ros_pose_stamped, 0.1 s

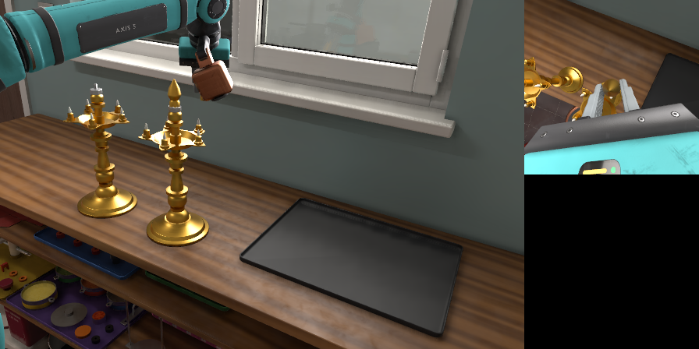R 544 -314 360, 39 9 -92, 22 -98 0, 29. Base. Camera -474 -572 622, 90 9 -42, 13 -99 6
pose: {position: {x: 0.5438, y: -0.3136, z: 0.3605}, orientation: {x: -0.973, y: -0.107, z: -0.204, w: 0.022}}
gripper: {position: 0.0295}
base: {forward: 0.0000, left: 0.0000, turn_left: 0.000}

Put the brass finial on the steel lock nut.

pose: {position: {x: 0.5404, y: -0.2457, z: 0.3832}, orientation: {x: -0.973, y: -0.107, z: -0.203, w: 0.023}}
gripper: {position: 0.0000}
base: {forward: 0.0000, left: 0.0001, turn_left: 0.000}
